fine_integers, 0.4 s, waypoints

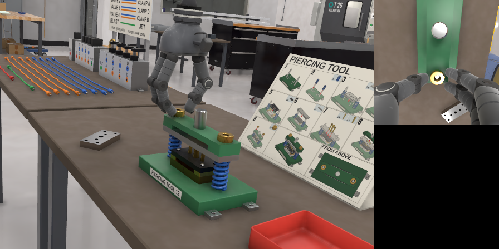R 789 -174 154, 0 1 -100, -99 -12 0, 32, tips 0 -28 176, 15 27 178, -15 27 178. Base. Camera 427 -1002 360, 41 87 -27, 91 -40 10
78918,-17411,15364,-23488,20747,45,3192,0,-2763,17589,1517,2651,17783,-1517,2706,17756,0,0,0

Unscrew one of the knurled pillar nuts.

78944,-17626,15305,-13314,28452,57,3203,0,-2705,17582,1517,2613,17776,-1517,2759,17751,16,14,1
